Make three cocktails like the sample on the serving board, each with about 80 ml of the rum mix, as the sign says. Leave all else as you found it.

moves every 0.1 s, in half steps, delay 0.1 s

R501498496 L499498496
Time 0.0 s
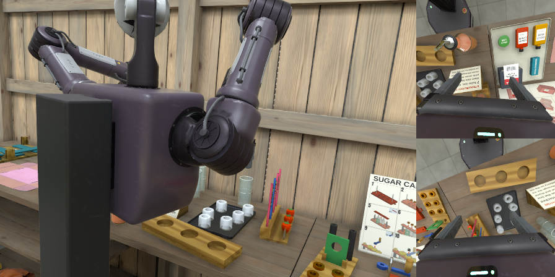C511 R524568506500600500425500566110e527465430 L420573559500600500425500566110e372483504

E490500
E466500
R499500497 E433499
L501498498 E402499
E379498
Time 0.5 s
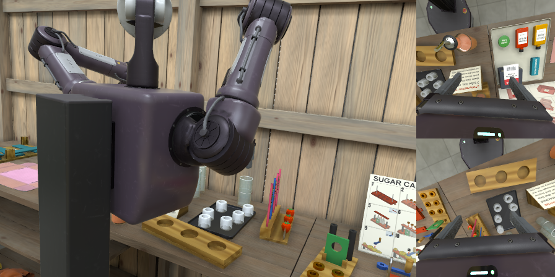C511 R524568506500600500425500566110e527465430 L420573559500600500425500566110e372483503

R500498496 E372498
E380499
E403499
E438500
hold
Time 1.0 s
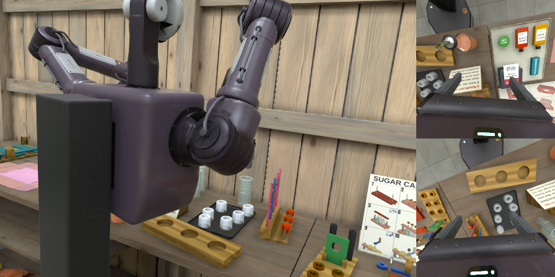C511 R524568506500600500425500566110e527465430 L420573559500600500425500566110e372483504

hold
hold
hold
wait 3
R501492497e500496504 L500492496e502494503
R501480497e500484504 L500480496e502482503
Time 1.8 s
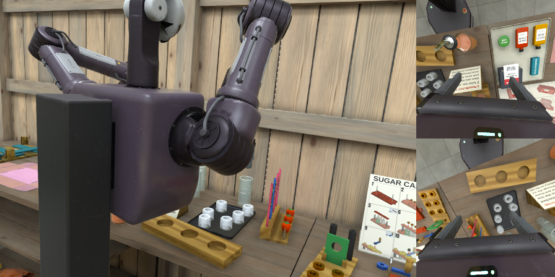C511 R524568506500600500425500566110e527465430 L420572559500600500425500566110e372483504

R501466497e500470504 L501464497e502468503
R500454496e497460502 L501452497e504460502
R500446496e496458500 L500448496e504456502
R500452496e499460503 L500452496e502458503
R501458497e500462504 L501456497e503460505
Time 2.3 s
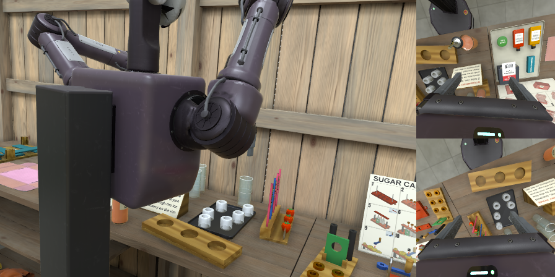C511 R524556506500600500425500566110e527456429 L420561559500600500425500566110e373474503

R501462497e499464505 L501460497e503460505
R501462497e499464505 L500462496e502462503
R500462496e500464504 L500460496e502462503
R500462496e500464504 L500460496e503462505
R500464496e500464507 L500462496e501462506
